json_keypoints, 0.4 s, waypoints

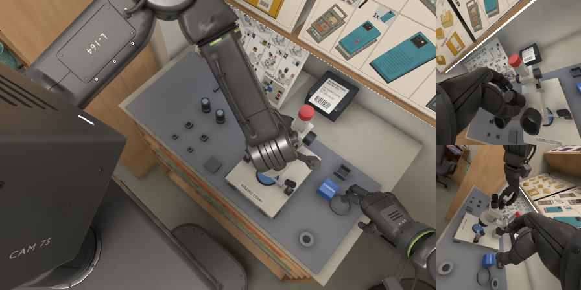R 407 -234 269, 9 24 -97, 36 90 26, 45, tips 12 11 104, 20 68 105, 5 68 105, -8 34 55, -18 33 50. L 436 -20 254, 4 -2 -100, -88 -48 -2, 38, tips 13 -14 105, 20 -64 106, 5 -64 106, -9 -34 55, -18 -33 50. Base. Camera 144 -141 883, 28 32 -91, 68 -73 -5
{"right": {"points": [395.6, -262.7, 384.5, 395.2, -262.8, 260.2, 418.5, -204.8, 276.9], "thumb": [12.4, 10.8, 104.3], "index": [20.0, 68.0, 105.2], "middle": [5.3, 68.1, 105.0], "ring": [-8.1, 34.1, 55.2], "little": [-17.9, 32.8, 50.2]}, "left": {"points": [431.1, -17.7, 374.2, 410.4, -33.8, 253.7, 460.9, -6.4, 255.0], "thumb": [12.5, -14.2, 104.6], "index": [19.7, -64.3, 105.5], "middle": [4.8, -64.3, 105.6], "ring": [-8.6, -34.0, 55.0], "little": [-18.1, -32.7, 49.5]}, "base": [0.0, 0.0, 0.000]}

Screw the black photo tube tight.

{"right": {"points": [395.6, -262.4, 384.7, 395.2, -262.5, 260.4, 418.5, -204.6, 277.1], "thumb": [12.1, 10.2, 104.2], "middle": [5.3, 68.0, 105.0], "ring": [-8.1, 34.2, 54.4], "little": [-17.3, 32.9, 49.4]}, "left": {"points": [428.9, -19.8, 375.0, 417.0, -44.6, 254.7, 452.5, 0.7, 255.6], "thumb": [12.5, -14.0, 104.6], "index": [19.6, -64.5, 105.5], "middle": [4.7, -64.4, 105.5], "ring": [-8.6, -34.0, 55.3], "little": [-17.4, -32.2, 49.6]}, "base": [-0.1, 0.0, 0.000]}
